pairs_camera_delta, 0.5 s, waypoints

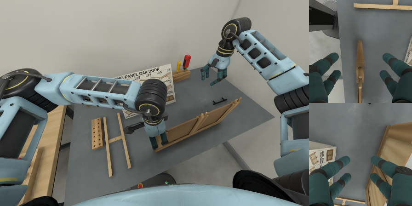R 293 -125 543, 0 63 78, 60 62 -50, 36, tips 18 -26 132, 19 26 131, -19 26 131, -19 -26 131. L -2 124 412, 1 61 79, -39 -72 57, 78, tips 18 47 131, 19 -47 131, -19 -47 131, -19 46 131. Base. Camera 665, 0 -63 -78

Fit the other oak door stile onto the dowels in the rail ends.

R: position x=+0 y=+0 z=+0 rotation rx=+0.0 ry=+0.1 rz=-0.1 grip=-1 thumb thumb_x=+0 thumb_y=+0 thumb_z=+0 | L: position x=+0 y=-15 z=-17 grip=+2 thumb thumb_x=+0 thumb_y=+1 thumb_z=+0 index index_x=+0 index_y=-1 index_z=+0 middle middle_x=+0 middle_y=-2 middle_z=+0 ring ring_x=+0 ring_y=+2 ring_z=+0 | base forward=+0 left=+0 turn_left=+0.0
